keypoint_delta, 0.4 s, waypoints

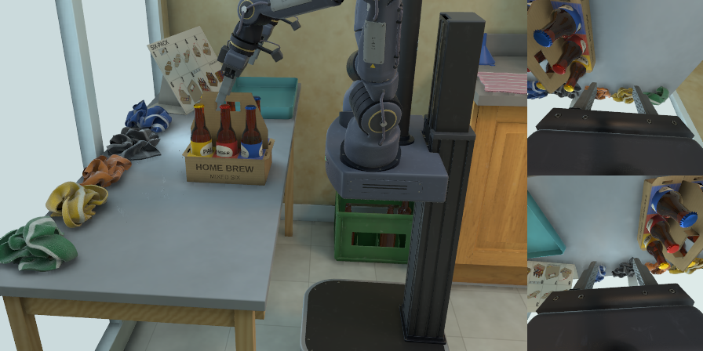R -38 413 1730, -37 93 5, -14 0 -99, 65. L -105 414 1349, -38 92 6, -15 0 -99, 65. Base. Camera 719, -1 43 90, 100 1 0

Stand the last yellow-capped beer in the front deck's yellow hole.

R500500500 L507498487502501500502501500 B500500500
